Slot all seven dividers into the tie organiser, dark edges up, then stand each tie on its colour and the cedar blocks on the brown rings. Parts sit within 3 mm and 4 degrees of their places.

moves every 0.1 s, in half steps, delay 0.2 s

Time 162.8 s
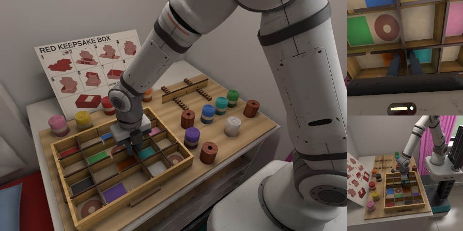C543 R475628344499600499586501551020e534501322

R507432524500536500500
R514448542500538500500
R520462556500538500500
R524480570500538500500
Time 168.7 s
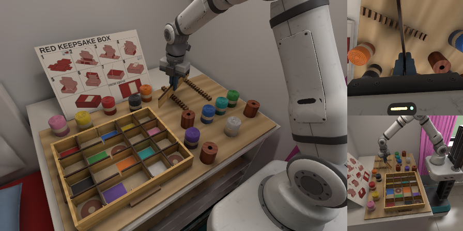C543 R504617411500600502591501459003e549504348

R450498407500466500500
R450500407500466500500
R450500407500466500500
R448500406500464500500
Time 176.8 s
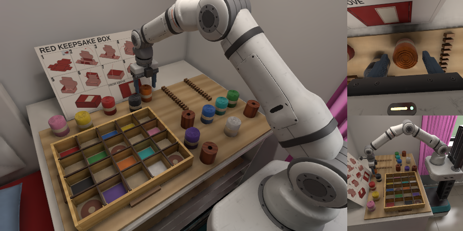C543 R475628429499600500582500558065e531530365

R500500500500500500460
R500500500500500500490
R500500500500500500490
R500500500500500500490
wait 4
R500480500
R499456497
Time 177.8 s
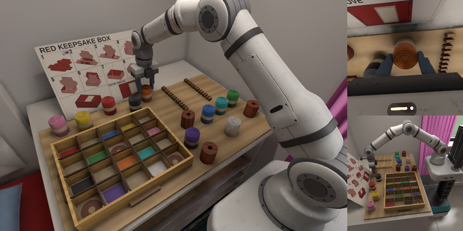C543 R475629429500600500582500558053e530530365

R499426488
R498410474
R498412449
R498430424
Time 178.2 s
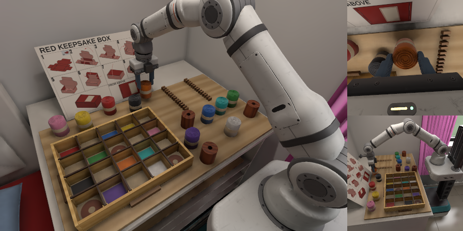C543 R475617427499600500582500558053e533523361

R497456405
R495478395
R494492392
R495498391
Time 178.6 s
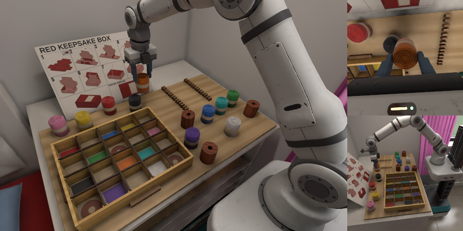C543 R474605410499600501582500558053e537510348

R497500392
R497498392
R494498392
R494500392
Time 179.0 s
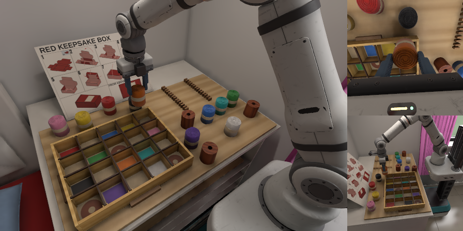C543 R473604387499600501582500558053e539502335

R496506393
R496510393
R496514393
R495520395
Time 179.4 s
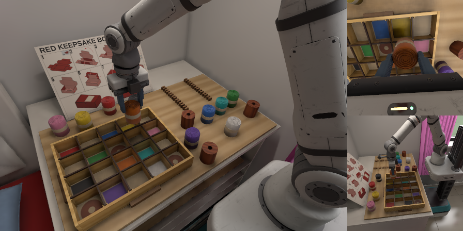C543 R471605363499600501582500558053e541497324

R496524407
R495524425
R498520449
R500514470
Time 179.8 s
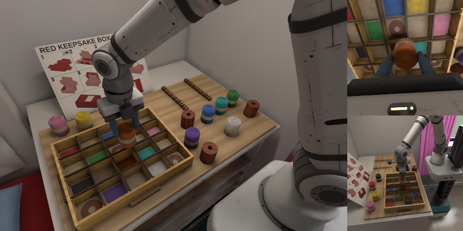C543 R470610342499600500582500558053e541496316

R500506487
R500500496
hold
hold
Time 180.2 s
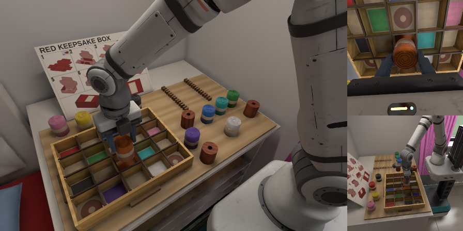C543 R470612336499600500582501558053e540496315

R500514500
R500530500
R500546500
R500552500
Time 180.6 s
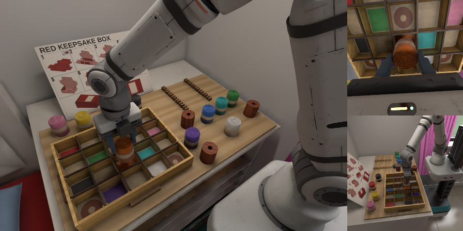C543 R470615336499600500582501558053e538497316

R500546500
R500534500
R502524501
R502518501
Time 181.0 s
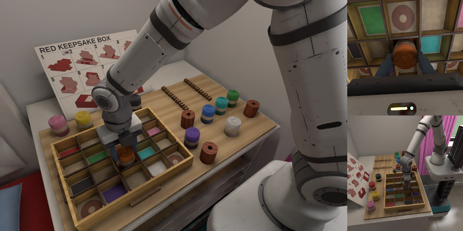C543 R470625336499600500582501558053e533501317

R500508500
hold
hold
R500500500500500500520
R500498500
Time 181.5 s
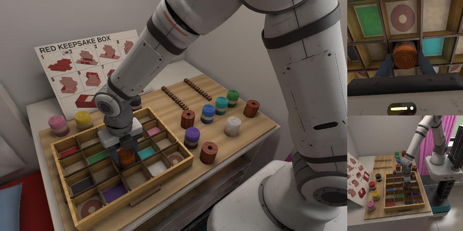C543 R470627336499600500582501558053e531502318

R500496500
R500490500
R500476500
R505458503
R524442511
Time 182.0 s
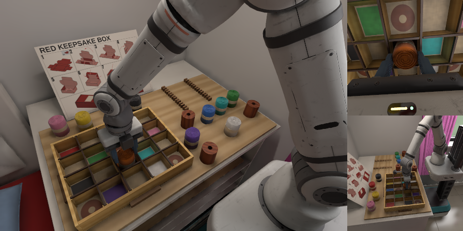C543 R470625336499600500582501558055e533501317

R545434522500500500512
R569452532
R582478542
R591496547
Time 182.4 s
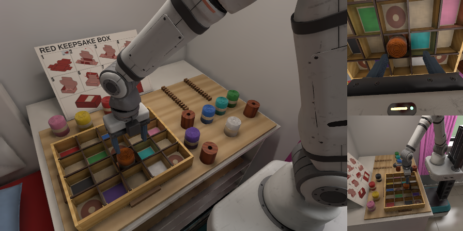C543 R479613340499600500582501558076e545494316

R593500546
R594502544
R593506546
R593510547
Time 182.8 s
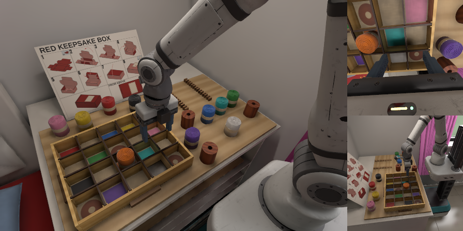C543 R499613350499600500582501558076e558489317

R589514546
R579516538
R564518532
R544516524
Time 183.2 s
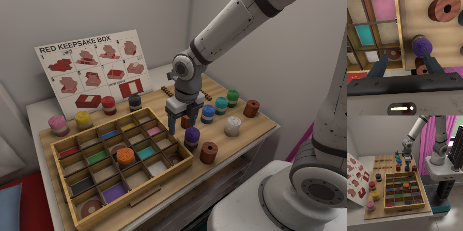C543 R518616359499600500582501558076e565488319

R525512513
R511506506
R504502502500500500500
hold
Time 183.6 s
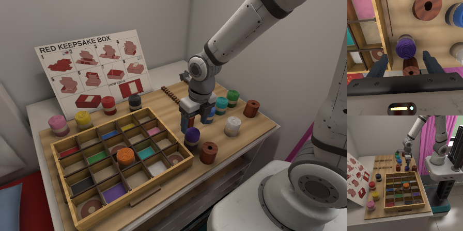C543 R525618363499600500582501558076e567488321

hold
R499512502
R499526502501500498500
R499536502
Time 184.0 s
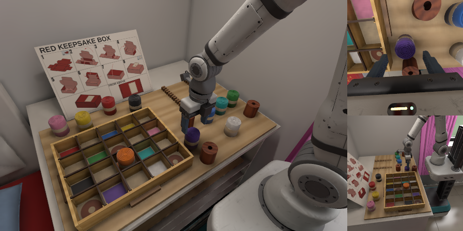C543 R525619363499600500582501558076e566488322

R498540499
R501532498
R500520500500500500460
R500510500500500500460
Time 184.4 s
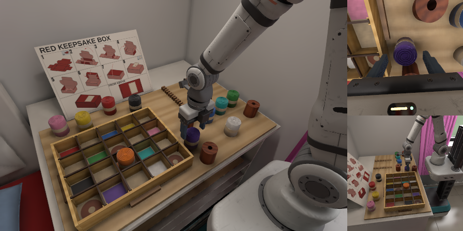C543 R524627363500600500582500558076e560491327

R500506500500500500460
R500502500500500500460
R500500500500500500460
R500500500500500500460
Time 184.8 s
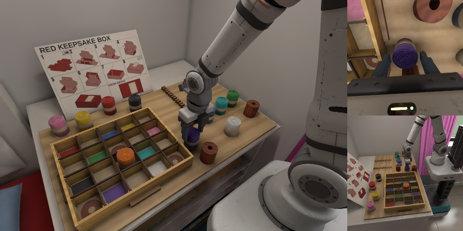C543 R524629363500600500582500558055e559491328

R500500500500500500490
R500500500500500500490
R500500500500500500490
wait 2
R500480500
R499458497
R491432491
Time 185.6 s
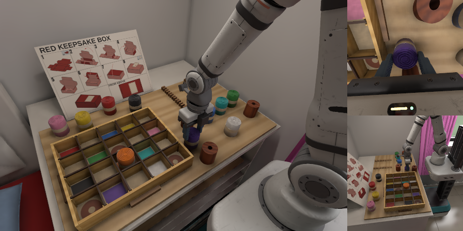C543 R524627363500600500582500558053e560491327

R480418482
R462422466
R445438450
R430464440
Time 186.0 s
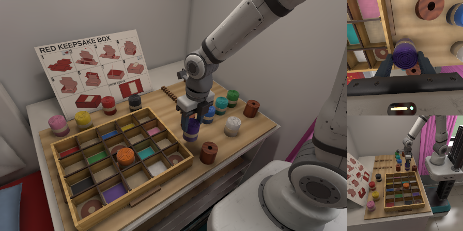C543 R520612359500600500582500558053e569486316

R424486434
R422498431
R422500431
R422502431
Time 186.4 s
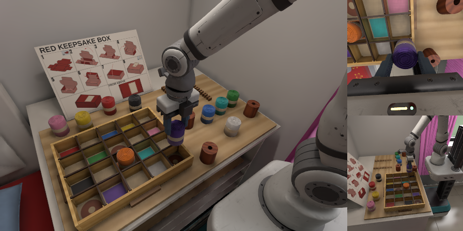C543 R504606345500600501582499558053e566487312

R422502431
R422504431499500502500
R422506431
R422512431
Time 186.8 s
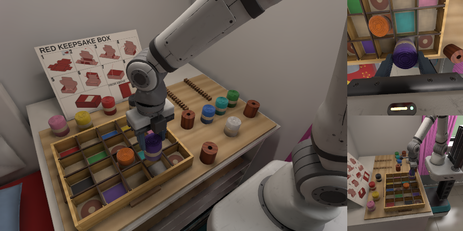C543 R487606330500600500582500558053e556489310

R423516432
R433520439
R445520450
R463518467
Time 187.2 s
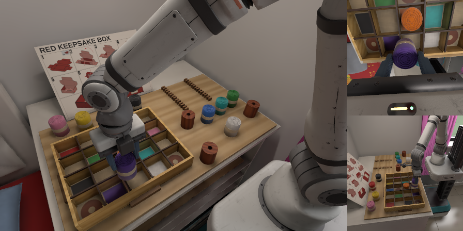C543 R471609316500600500582500558053e544493307

R478512481
R490506493
hold
hold
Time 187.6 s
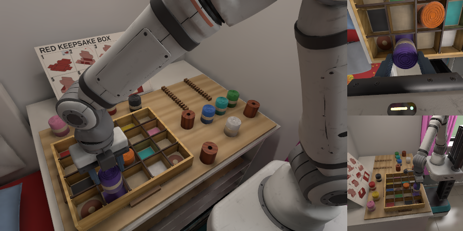C543 R465612311500600500582500558053e538496305

hold
R500514500
R500530500
R501546498
R503552499
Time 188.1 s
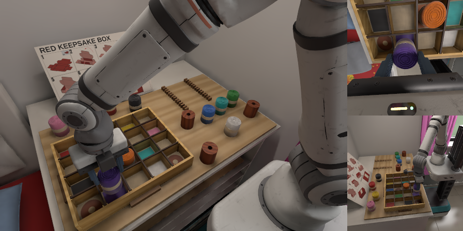C543 R465614311499600500582501558053e536497305

R500546500
R500534500
R500524500499500502500
R502518501
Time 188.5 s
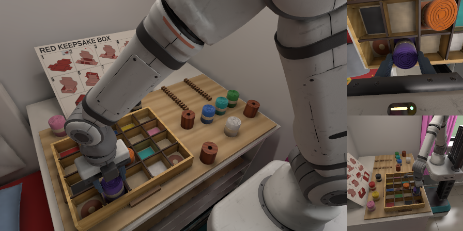C543 R465624311500600500582500558053e531501306

hold
R500502500
hold
hold
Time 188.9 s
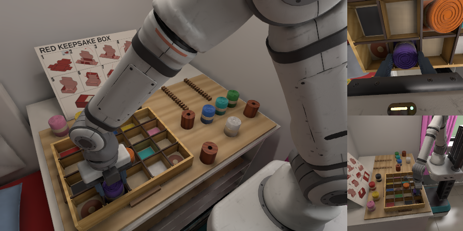C543 R465627311499600499582501558053e530501306

R500502500500500500519
R500500500
R500496500
R500490500
R500474500
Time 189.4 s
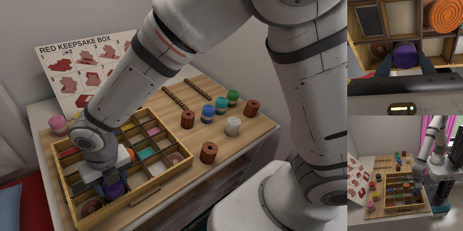C543 R465627311499600499582501558065e530501306

R504458502
R520440513
R541434529500500500504
R565454544
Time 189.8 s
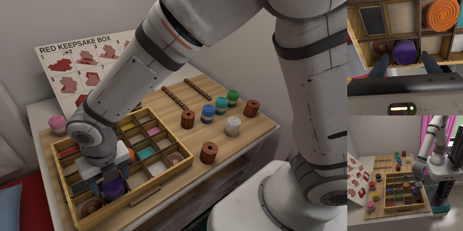C543 R466621311499600499582501558072e536497306

R581482557
R588498561
R589500562
R589500562
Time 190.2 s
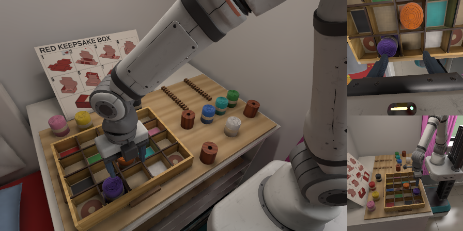C543 R481613321499600499582502558076e550491309

R588500561
R588500561
R588500561
R589500562
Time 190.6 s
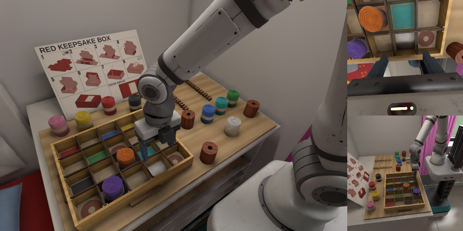C543 R500613335499600499582502558076e563487311

R589500563
R587498563
R587500563
R589500563
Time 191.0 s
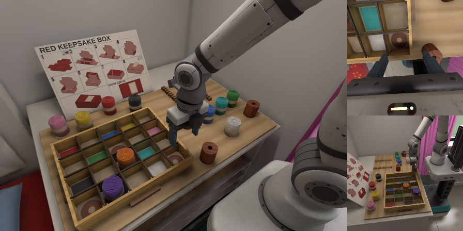C543 R520613348499600499582502558076e572485312

R589500563
R587502563
R587504563
R589508563
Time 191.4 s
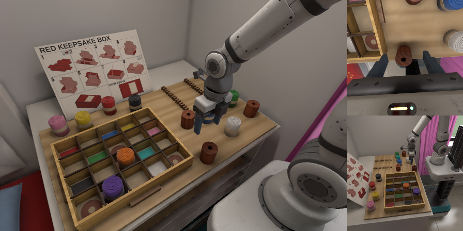C543 R539613361499600499582501558076e578485313

R587512563
R576516557
R563518547
R544518533
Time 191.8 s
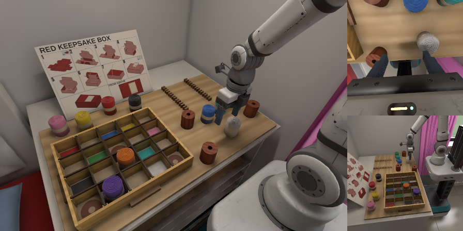C543 R558615374499600500582501558076e580486319

R525512520
R510506510
hold
R502500501
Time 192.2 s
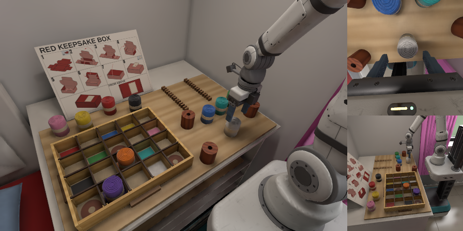C543 R566618380499600500582501558076e580487324

hold
R500502500
R499512502
R500526504
R500536504
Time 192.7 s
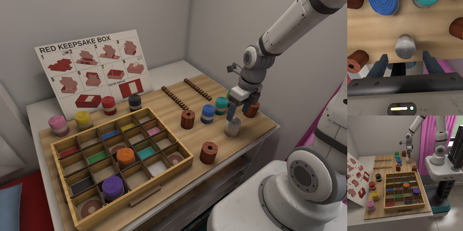C543 R566619380500600500582500558076e580487325

R499540502
R500530500
R500520500500500500460
R501510498500500500460
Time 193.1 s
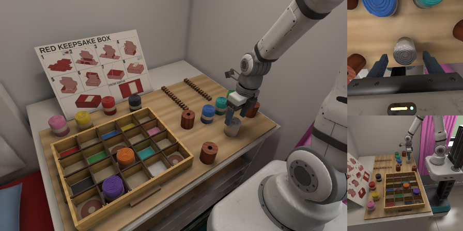C543 R566626381500600500582500558076e578489333

R500506500500500500460
R500502500500500500460
R500500500500500500460
R500500500500500500490
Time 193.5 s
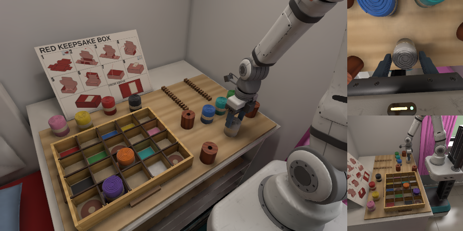C543 R566629381500600500582500558053e578490335

R500500500500500500490
R500500500500500500490
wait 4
R500480500
R496456498
R485430490
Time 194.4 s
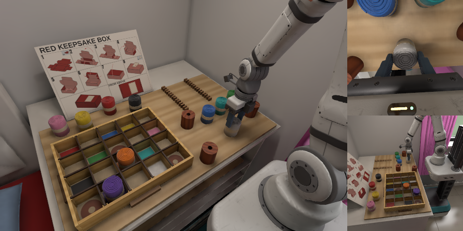C543 R566628380500600500582500558052e578489333

R471416478
R447430463
R425454449
R413480442
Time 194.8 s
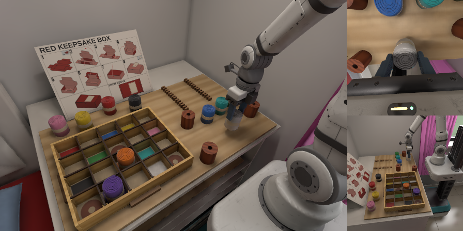C543 R562613377500600500582500558052e581485316

R411494438
R411500437
R410502436
R409502437
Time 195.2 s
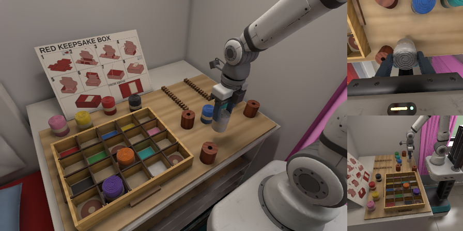C543 R543609365500600500582500558052e580484310

R409502437
R409502437
R407502436
R407504436
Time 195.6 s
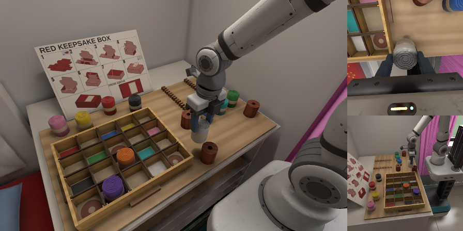C543 R524609351500600500582500558052e574485310

R411508438
R418512445
R430514453
R452512467
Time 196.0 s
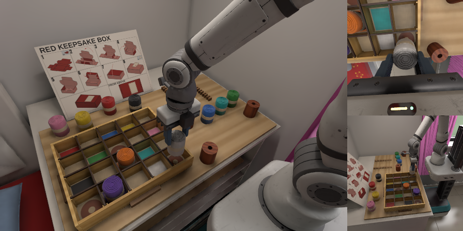C543 R504610338500600500582500558052e564487311

R472510480
R487506491
hold
hold
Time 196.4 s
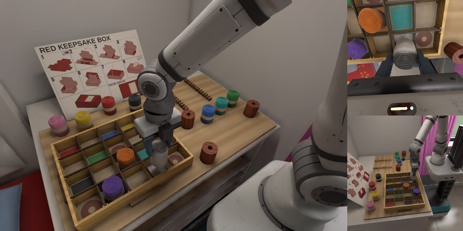C543 R495612332499600499582501558052e558488311

hold
R502516501
R502532501503500499500
R501546503
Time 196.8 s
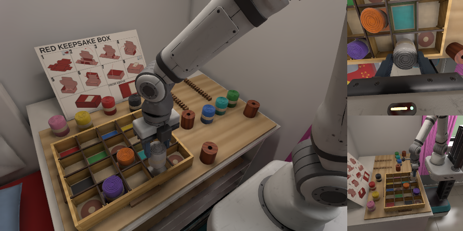C543 R495612332499600499582501558052e557489311

R502552501500500500500
R502546501
R500534500
R501524498
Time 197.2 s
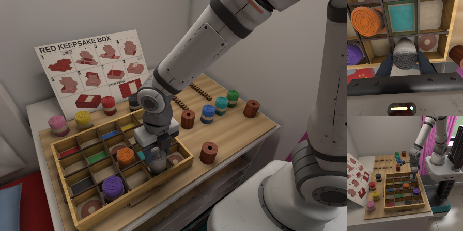C543 R495623332500600500582500558052e549492314

R501518498
R500510500
hold
hold
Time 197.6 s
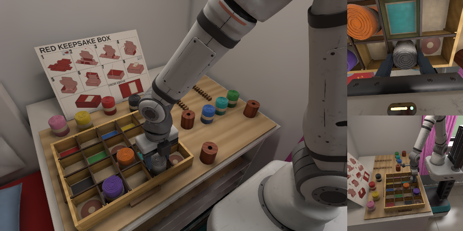C543 R495627332499600500582501558052e546493315

R500502500500500500520
R500500500
R500498500
R500492500
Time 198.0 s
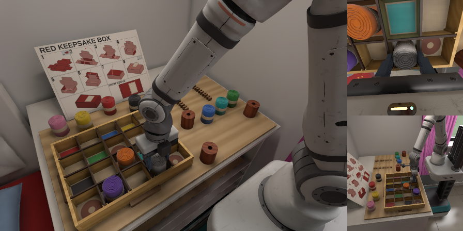C543 R495627332499600500582501558057e546493315

R500474500
R504454505
R519438524500498500500
R537434545500496500504
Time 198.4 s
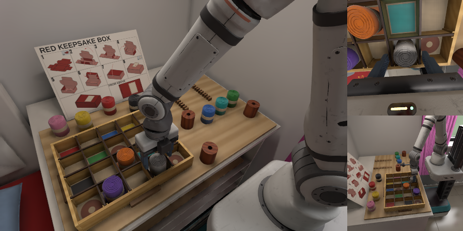C543 R495622332499600500582501558072e551491313

R555456566500496500500
R564482580500496500500
R567496586501496498500
R569500587501496498500
